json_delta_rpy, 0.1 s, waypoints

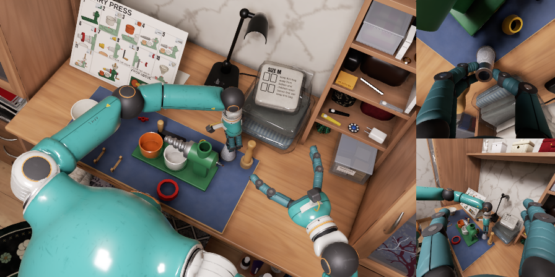R 312 -285 515, 66 75 -7, 74 -64 20, 126, tips 0 -75 146, 12 74 147, -12 74 147. L 570 -84 111, 7 -8 -99, 71 71 -1, 20, tips 0 18 145, 12 -19 147, -12 -18 146. Base. Camera -273 -296 1442, 51 18 -84, 44 -89 8

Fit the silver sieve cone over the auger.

{"right": {"position": {"x": -1.1, "y": 0.1, "z": 0.6}, "rotation": {"roll": -0.1, "pitch": 0.0, "yaw": -0.1}}, "left": {"position": {"x": -0.2, "y": 1.8, "z": 13.5}, "rotation": {"roll": -0.3, "pitch": -0.6, "yaw": -0.4}, "grip": 0.04, "thumb": {"thumb_x": 0.0, "thumb_y": -29.3, "thumb_z": -15.9}, "index": {"index_x": 0.0, "index_y": 24.8, "index_z": -10.9}, "middle": {"middle_x": 0.0, "middle_y": 22.1, "middle_z": -9.3}}, "base": {"forward": 0.2, "left": 0.2, "turn_left": 0.0}}
